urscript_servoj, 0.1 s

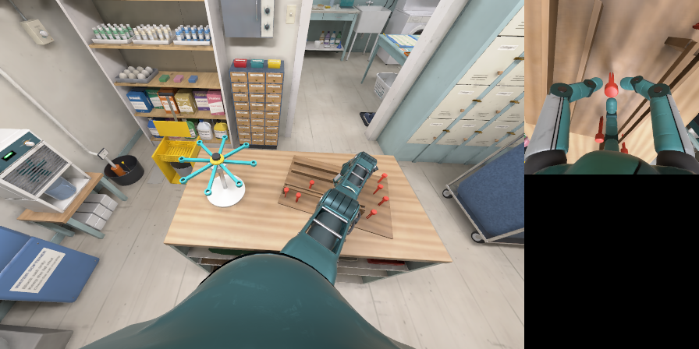R joints 36 56 32 10 -49 164, 603 -357 871, 0 0 -100, -92 40 0, 32, tips 0 -25 153, 21 12 153, -21 12 152. Torso joints 673. Base. Head 3 52. Camera 105 4 1561, 62 4 -79, 6 -100 0
servoj([0.6212, 0.9795, 0.5541, 0.1778, -0.8546, 2.8584])
rq_move(199)
set_thumb([0.000, -0.025, 0.153])
set_index([0.021, 0.012, 0.153])
set_middle([-0.021, 0.012, 0.152])
set_torso([0.673])
set_base([0.000, 0.000, 0.0000])
set_head([0.0590, 0.9049])

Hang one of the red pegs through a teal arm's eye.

rq_move(216)
set_thumb([0.000, -0.019, 0.153])
set_index([0.016, 0.009, 0.153])
set_middle([-0.017, 0.009, 0.152])
set_base([0.000, 0.000, 0.0003])
set_head([0.0577, 0.9048])
